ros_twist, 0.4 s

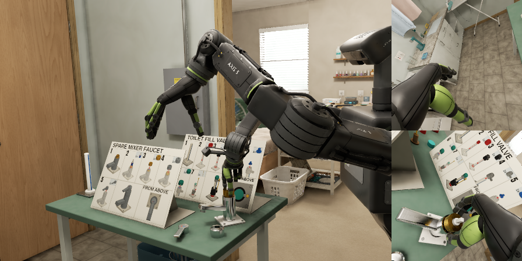R 456 -286 123, 0 1 -100, 17 -99 -1, 48, tips 15 15 124, 24 78 125, 7 78 125, -10 40 66, -22 39 60. L 568 163 421, 0 0 -100, -100 0 0, 96, tips 15 12 123, 21 -106 124, 4 -106 125, -13 -107 122, -28 -104 102. Base. Camera 425 1043 572, 11 -98 -16, -99 -10 -5

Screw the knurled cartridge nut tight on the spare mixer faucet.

right_twist: {linear: {x: -0.001, y: 0.000, z: 0.002}, angular: {x: -0.01, y: -0.02, z: 1.53}}
right_gripper: {position: 0.048}
right_thumb: {thumb_x: 0.000, thumb_y: 0.000, thumb_z: 0.000}
right_index: {index_x: 0.000, index_y: 0.000, index_z: 0.000}
right_middle: {middle_x: 0.000, middle_y: 0.000, middle_z: 0.000}
right_ring: {ring_x: 0.000, ring_y: 0.000, ring_z: 0.000}
right_little: {little_x: 0.000, little_y: 0.000, little_z: 0.000}
left_twist: {linear: {x: -0.001, y: -0.003, z: 0.001}, angular: {x: 0.00, y: 0.00, z: 0.00}}
left_gripper: {position: 0.096}
left_thumb: {thumb_x: 0.000, thumb_y: 0.000, thumb_z: 0.000}
left_index: {index_x: 0.000, index_y: 0.000, index_z: 0.000}
left_middle: {middle_x: 0.000, middle_y: 0.000, middle_z: 0.000}
left_ring: {ring_x: 0.000, ring_y: 0.000, ring_z: 0.000}
left_little: {little_x: 0.000, little_y: 0.000, little_z: 0.000}
cmd_vel: {linear: {x: 0.000, y: 0.000}, angular: {z: 0.000}}
